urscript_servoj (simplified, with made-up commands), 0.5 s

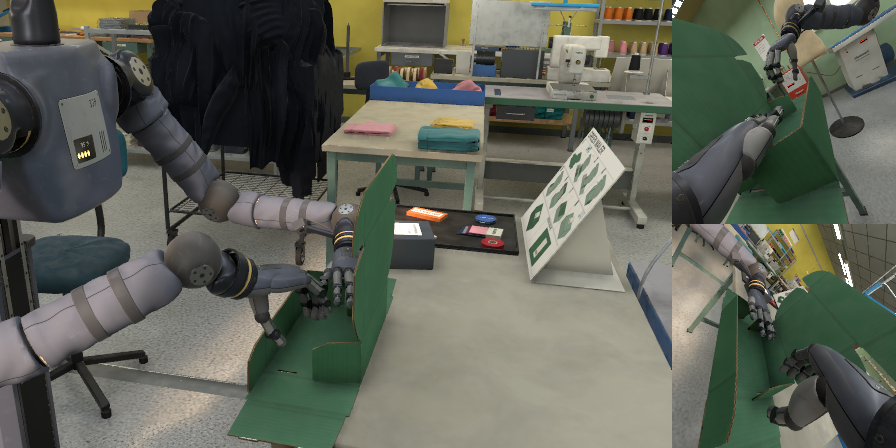R joints 16 39 -20 116 60 -57 -28, 511 -151 109, 33 18 -93, 50 80 33, 52, tips 15 13 125, 21 80 126, 4 80 125, -13 81 121, -27 83 110. L joints 27 20 -22 74 89 -72 -69, 538 84 10, -1 -47 -88, -24 86 -46, 27, tips 55 -104 74, 26 -141 101, 4 -153 102, -18 -145 98, -40 -124 84. Torso joints 701. Base. Camera 712 -1015 591, -15 93 -34, 99 17 2
right: servoj([0.2715, 0.6769, -0.3413, 2.0241, 1.0531, -0.9918, -0.4966])
right: rq_move(117)
right: set_thumb([0.015, 0.013, 0.125])
right: set_index([0.021, 0.080, 0.126])
right: set_middle([0.004, 0.080, 0.125])
right: set_ring([-0.013, 0.081, 0.121])
right: set_little([-0.027, 0.083, 0.110])
left: servoj([0.4685, 0.3536, -0.3753, 1.2832, 1.5512, -1.2502, -1.2104])
left: rq_move(182)
left: set_thumb([0.055, -0.104, 0.074])
left: set_index([0.026, -0.141, 0.101])
left: set_middle([0.004, -0.153, 0.102])
left: set_ring([-0.018, -0.145, 0.098])
left: set_little([-0.040, -0.124, 0.084])
set_torso([0.701])
set_base([0.000, 0.000, 0.0000])

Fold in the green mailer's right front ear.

right: servoj([0.1052, 0.7185, -0.1711, 2.0529, 1.2459, -0.9580, -0.3180])
right: set_thumb([0.015, 0.014, 0.124])
right: set_index([0.021, 0.080, 0.125])
left: servoj([0.4606, 0.3345, -0.3688, 1.2209, 1.5738, -1.2547, -1.2686])
left: rq_move(179)
left: set_thumb([0.055, -0.103, 0.075])
left: set_index([0.026, -0.143, 0.097])
set_torso([0.700])
set_base([0.000, 0.000, -0.0001])
